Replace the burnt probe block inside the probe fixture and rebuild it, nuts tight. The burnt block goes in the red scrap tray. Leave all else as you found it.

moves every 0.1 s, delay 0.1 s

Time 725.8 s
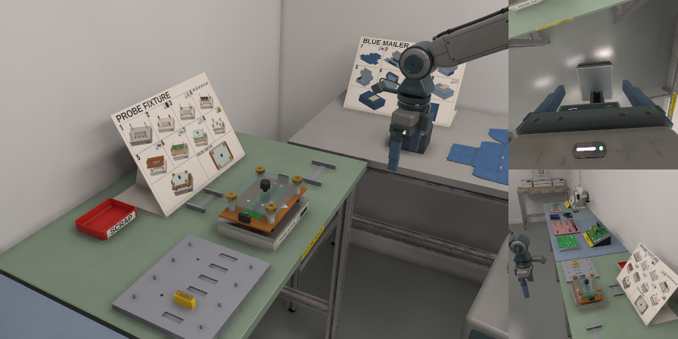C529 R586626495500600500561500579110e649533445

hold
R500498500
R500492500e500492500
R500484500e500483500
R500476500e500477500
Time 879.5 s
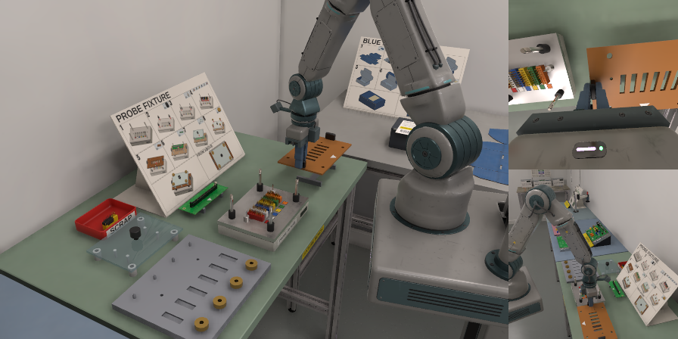C529 R530651540500600500551500586010e562519500

R479485470500499500500
R473493461
R467495451501499500500
R463495445501498499500
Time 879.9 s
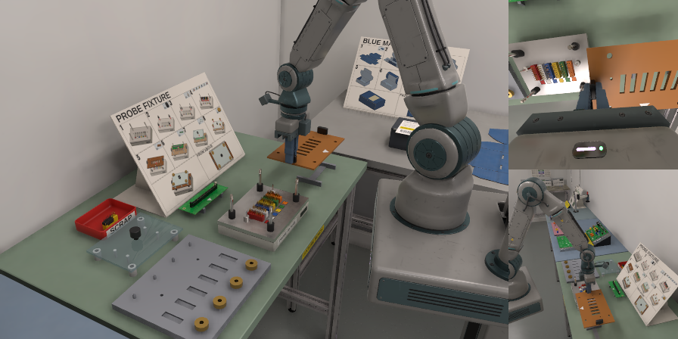C529 R520645526500600499550501586010e560516491

R462495443
R462495444
R463496444
R466497448500499500500
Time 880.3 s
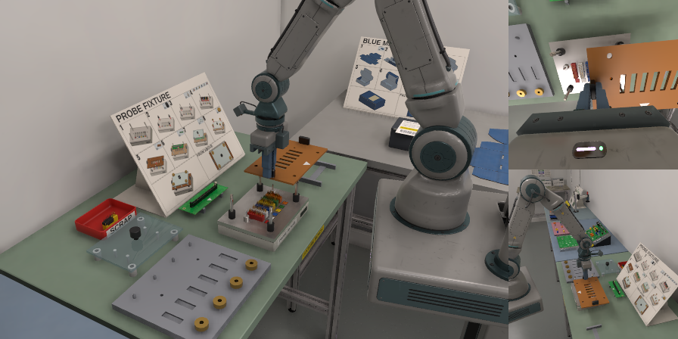C529 R505644503501600500549500587010e554516480

R470499454
R479506469
R489513483501499500500
R496513494
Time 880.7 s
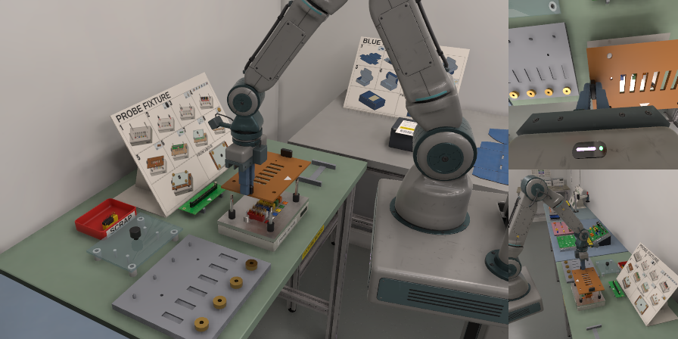C529 R494644487501600500548500588010e549518476

R499508499
hold
R500500501
hold
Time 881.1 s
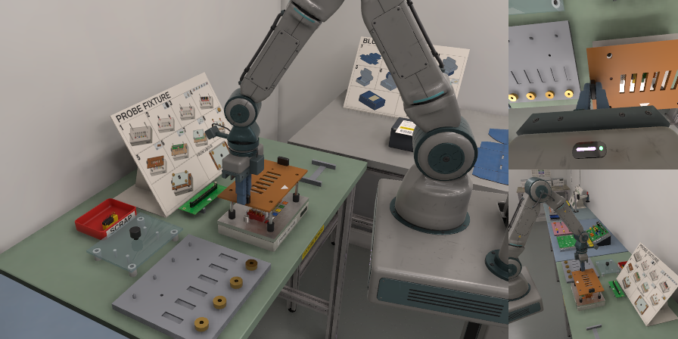C529 R493648486500600500548500588010e545520476

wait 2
R501501501
R501503501
R501505501
R500505500
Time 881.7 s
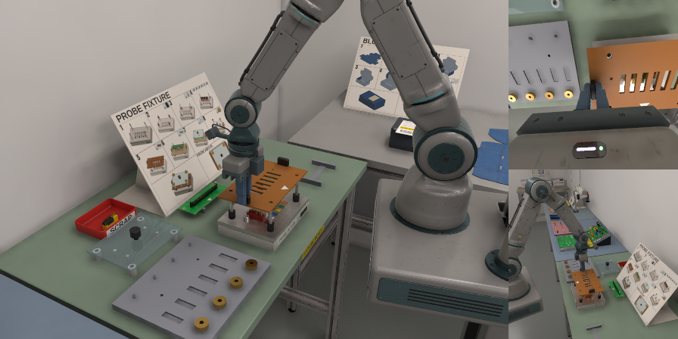C529 R493649486500600500548500588010e545520476

R501504500
R500504500
R500504500
R500504501
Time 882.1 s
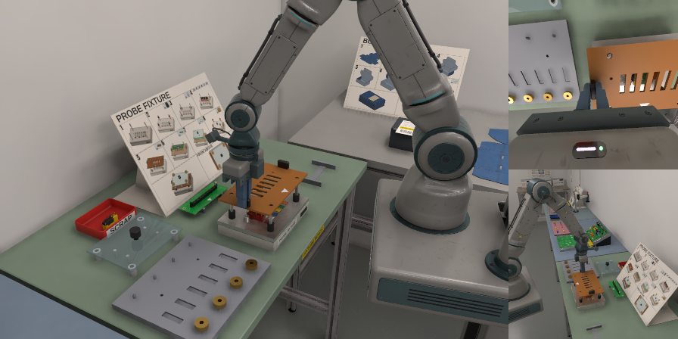C529 R493651486500600500548500588010e543521476

R501504500
R501504500
R500504500
R500504501
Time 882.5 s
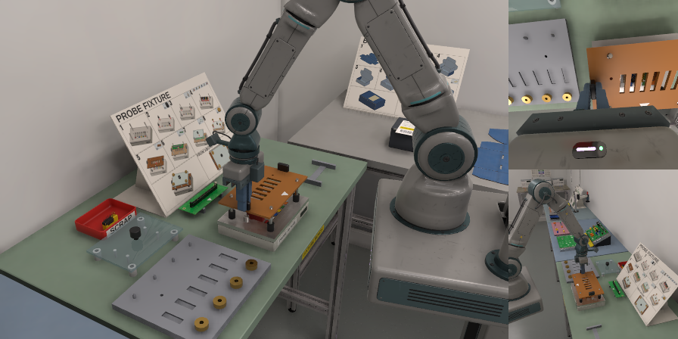C529 R493654486500600500548500588010e541522476

hold
hold
hold
R501501498
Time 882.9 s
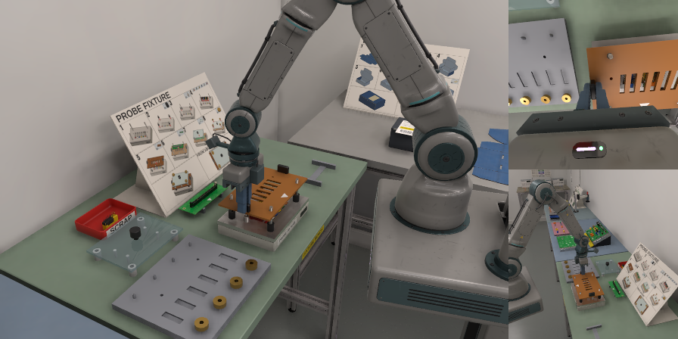C529 R493655486500600500548500588010e541523477

R501502497
R500502500
R499500503
R500499503
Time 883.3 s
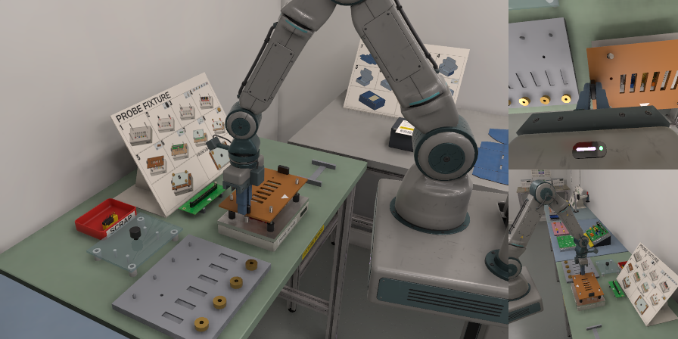C529 R493655486500600501548499588010e540523476

R502499501
R500499499
R498499497
hold
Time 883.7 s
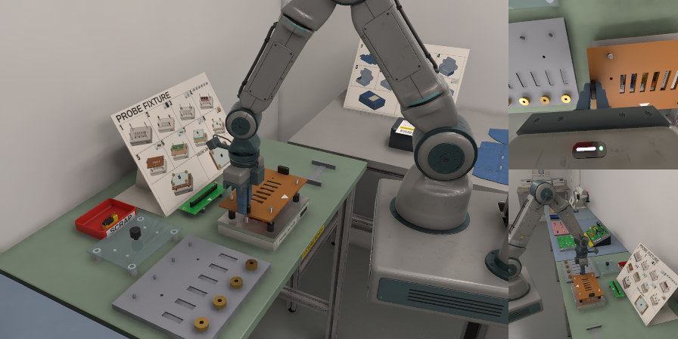C529 R493655486500600500548500588010e540523477

R500499500
hold
hold
R502501500
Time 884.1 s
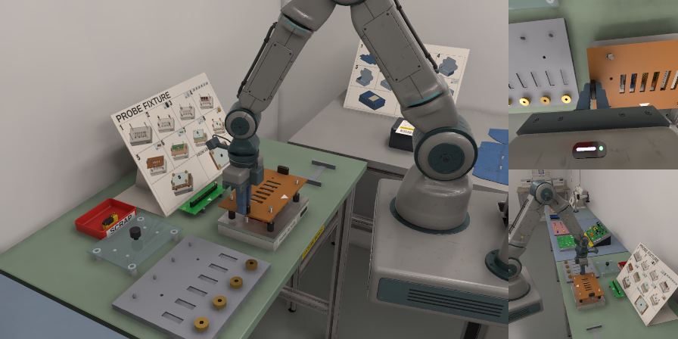C529 R493655486500600500548500588010e540523477

R503502499
R500502500
R497500501
R498499502
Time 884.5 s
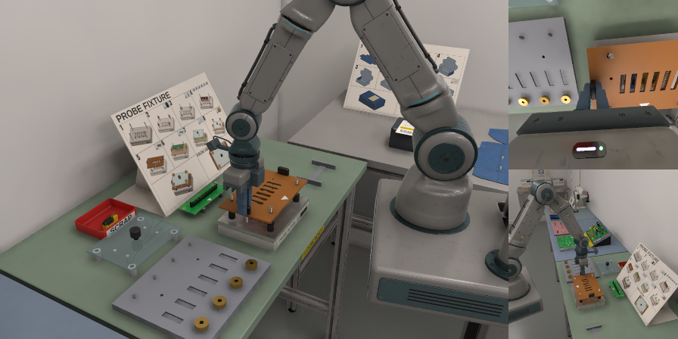C529 R493656486500600500548500588010e540524477

R501499502
R501499499
R500499497
hold
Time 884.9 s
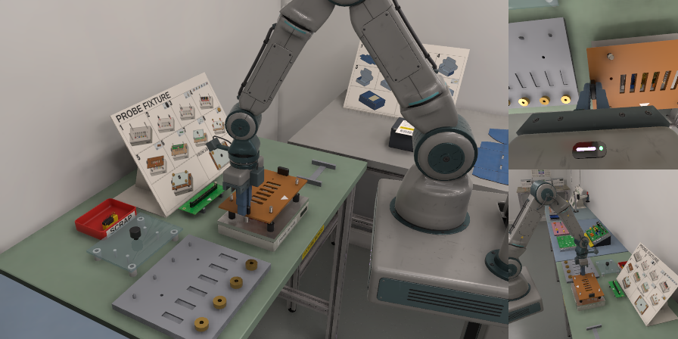C529 R493656486500600500548500588010e540524477

R500499500
hold
hold
R501501502
R502502502
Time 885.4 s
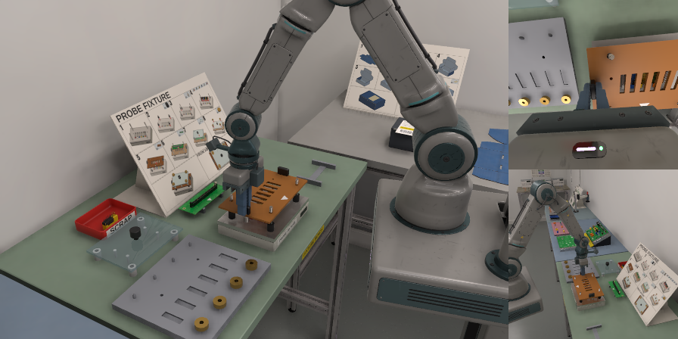C529 R493656486500600500548500588010e540524477

R500502500
R498500498
R497499499
R499499501
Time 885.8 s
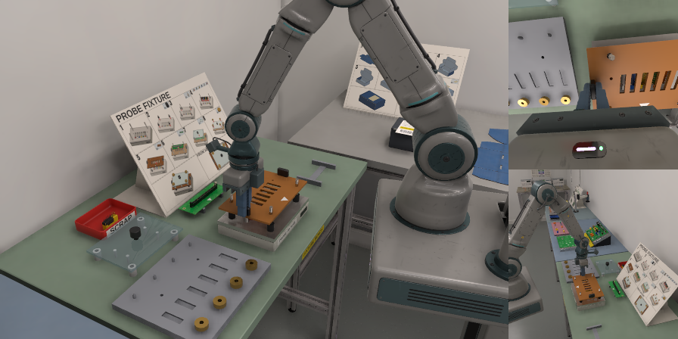C529 R493657486500600500548500588010e539524477

R501499500
R503499498
R502499499
R500499500
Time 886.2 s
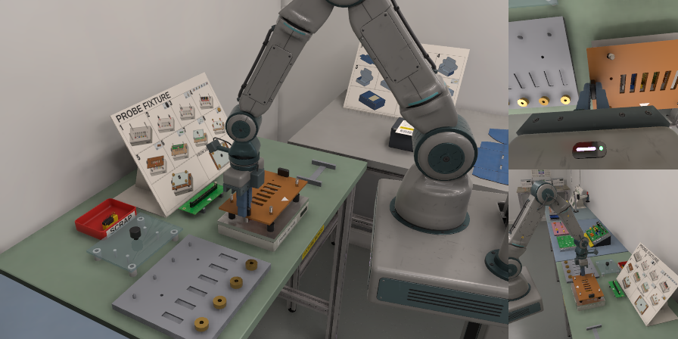C529 R493657486500600500548500588010e539524477

hold
hold
R500499501
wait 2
R500499500
R501500501
R502501502
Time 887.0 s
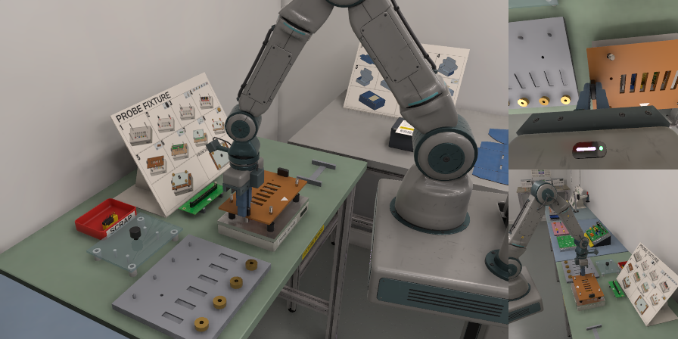C529 R493657486500600500548500588010e539524477

R501502501
R499501498
R497500499
R498499502
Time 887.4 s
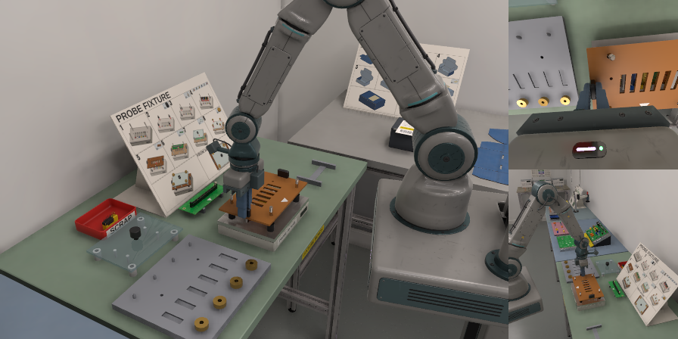C529 R493658486500600500548500588010e539524477

R500499501
R502499499
R503499498
R501499500
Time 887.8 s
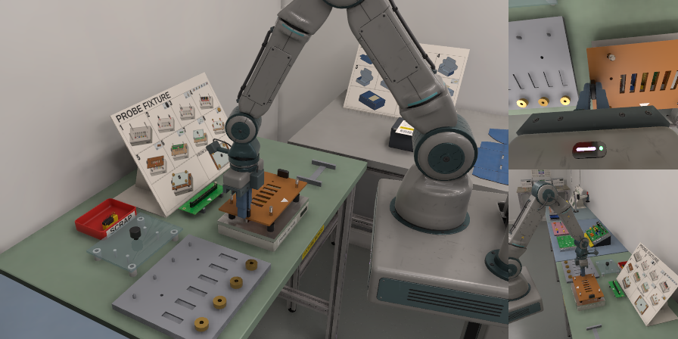C529 R493658486500600500548500588010e539524477

R500499501
hold
hold
R501500502
R501502502
